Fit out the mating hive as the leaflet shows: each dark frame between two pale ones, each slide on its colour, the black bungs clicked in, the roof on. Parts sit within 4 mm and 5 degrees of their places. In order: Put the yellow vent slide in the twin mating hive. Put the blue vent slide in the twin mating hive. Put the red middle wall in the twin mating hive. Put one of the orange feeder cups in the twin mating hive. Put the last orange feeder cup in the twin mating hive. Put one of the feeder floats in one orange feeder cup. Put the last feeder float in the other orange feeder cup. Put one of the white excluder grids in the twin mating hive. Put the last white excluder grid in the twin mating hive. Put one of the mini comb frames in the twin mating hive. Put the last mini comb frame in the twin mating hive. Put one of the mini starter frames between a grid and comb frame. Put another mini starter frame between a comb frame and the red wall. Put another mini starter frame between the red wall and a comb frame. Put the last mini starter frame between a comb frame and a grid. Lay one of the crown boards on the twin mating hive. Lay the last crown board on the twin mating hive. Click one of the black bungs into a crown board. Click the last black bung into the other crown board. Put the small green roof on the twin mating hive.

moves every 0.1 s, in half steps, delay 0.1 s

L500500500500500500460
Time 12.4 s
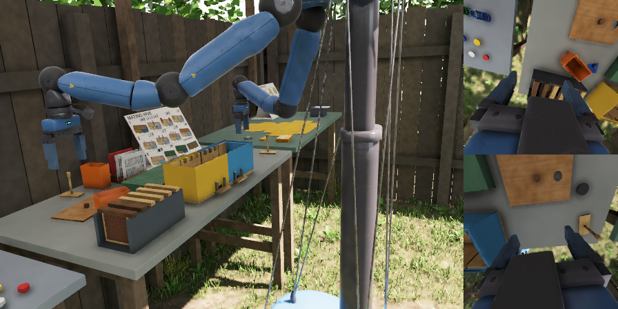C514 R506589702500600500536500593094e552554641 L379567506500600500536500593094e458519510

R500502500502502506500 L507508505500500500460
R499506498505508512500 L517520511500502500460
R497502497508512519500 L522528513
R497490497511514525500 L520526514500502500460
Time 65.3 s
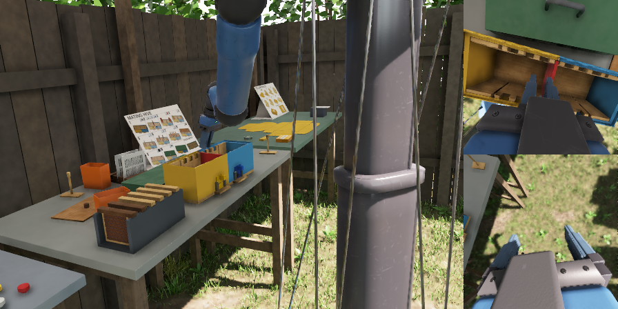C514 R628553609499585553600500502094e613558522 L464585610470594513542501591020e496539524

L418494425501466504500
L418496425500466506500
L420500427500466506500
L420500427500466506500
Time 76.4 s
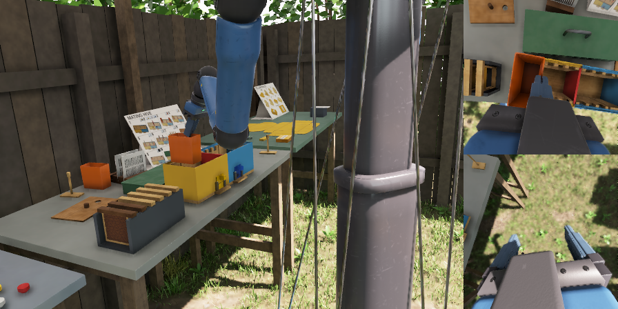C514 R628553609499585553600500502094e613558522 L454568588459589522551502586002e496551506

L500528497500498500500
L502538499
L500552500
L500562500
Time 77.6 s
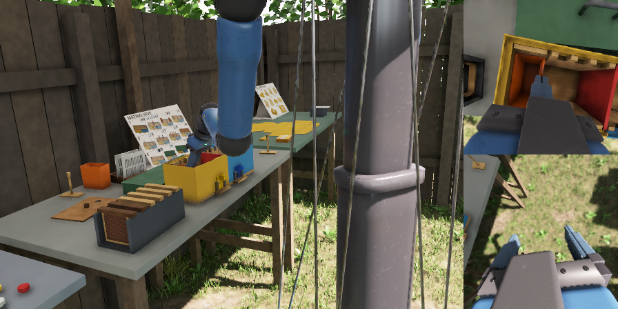C514 R628553609499585553600500502094e613558522 L454599588459589521550502586002e498554498

hold
hold
L500502500500500500512
hold
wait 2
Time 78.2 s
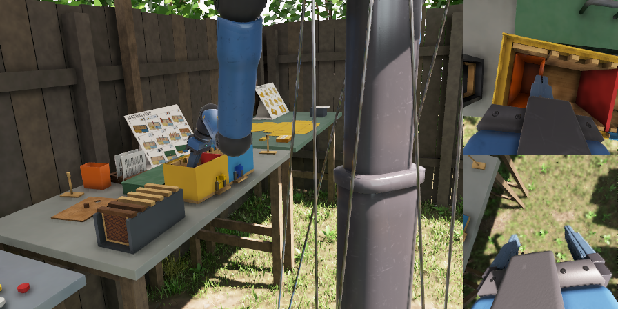C514 R628553609499585553600500502094e613558522 L454599588459589521550502586003e498554498

hold
hold
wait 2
L500482497
L500464497
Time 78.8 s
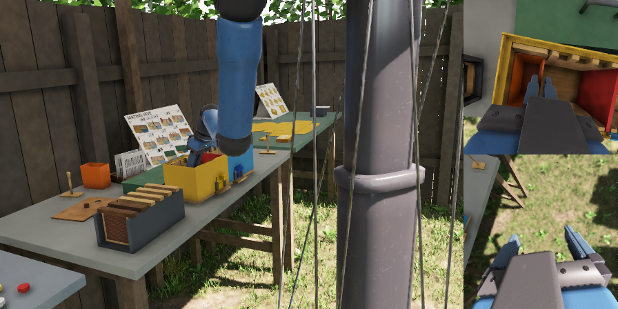C514 R628553609499585553600500502094e613558522 L454600588459589521550502586014e498554498

L500448500
L498438501500500500516
L487444503500502500500
L474460504
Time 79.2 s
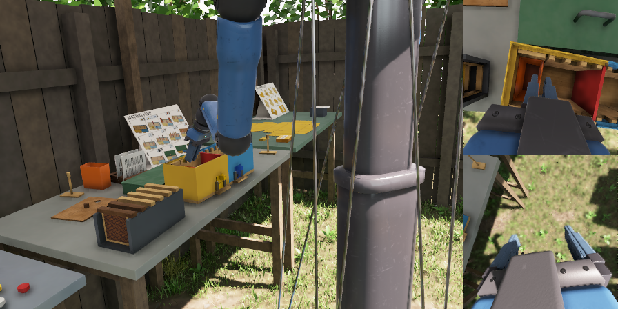C514 R628553609499585553600500502094e613558522 L454589588459589522550502586014e497553500

L465478506500502500500
L463488505
L474496504
hold
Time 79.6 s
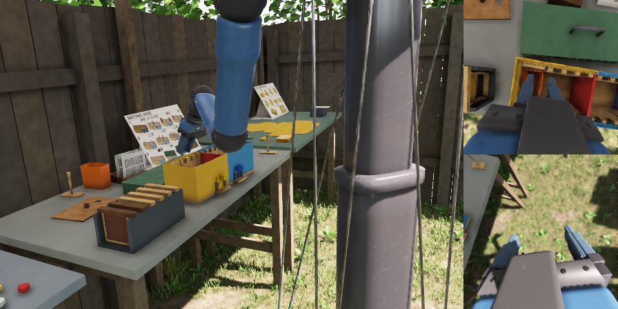C514 R628553609499585553600500502094e613558522 L447583589459589522552502585030e494552503

hold
L502498499503500500500
hold
L500500500500500500500
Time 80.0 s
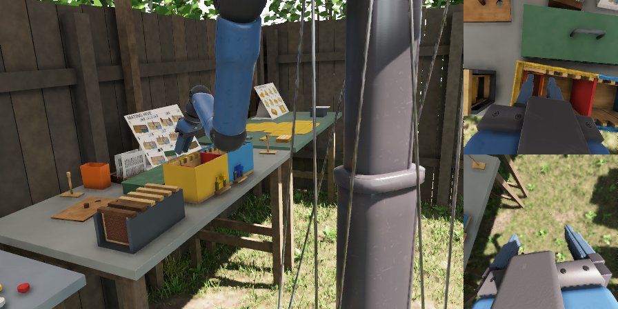C514 R628553609499585553600500502094e613558522 L446583589459589523552502586030e494552503

L500500500
hold
B502500501
B506500503
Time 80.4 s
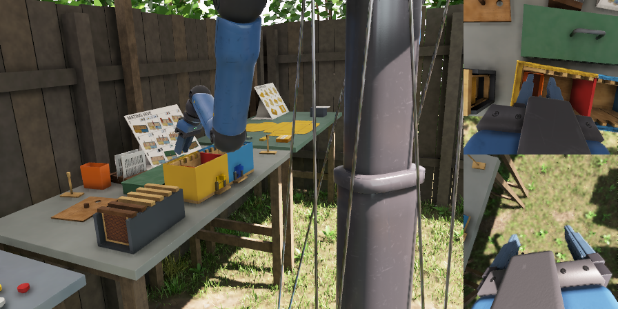C514 R628553609499585553600500502094e613558522 L446583589459589523552502586030e494552503

B510500504
B514500506
B517500508
B521499510
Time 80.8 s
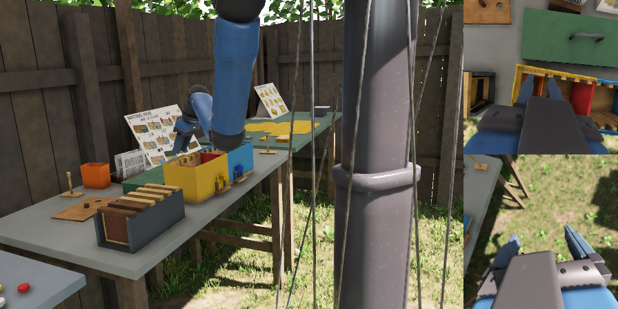C514 R625553613498585553600500504094e611558526 L443583591459588523551501586030e492552505

B524499511
B527500512
B529500514
B531500515
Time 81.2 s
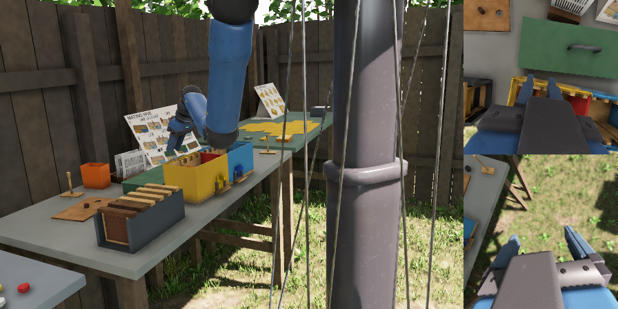C514 R617553625496585553600500507094e606558537 L436583597458588521548502588030e488552513

B533499516
B535499516
B536500517
B537500517
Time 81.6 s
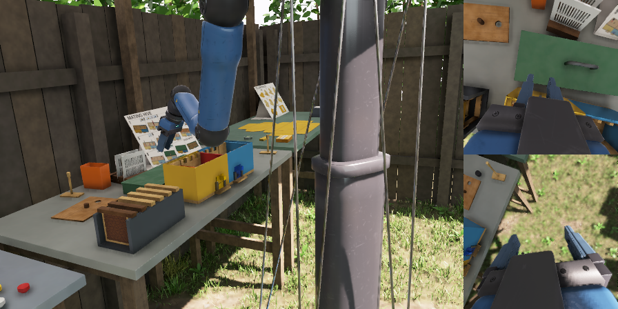C514 R604553641494585553599500512094e598558553 L425583605458589519544501590030e481552523

B537500517
B537499517
B536500517
B535500516
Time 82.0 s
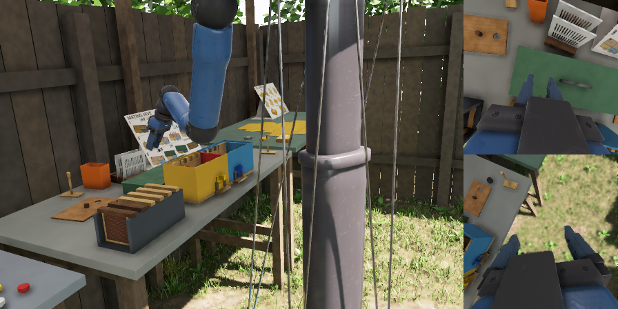C514 R589553659491585552599500517094e587558570 L412583613457589517539502592030e472552534

B533500515
B531499514
B529499514
B526500513
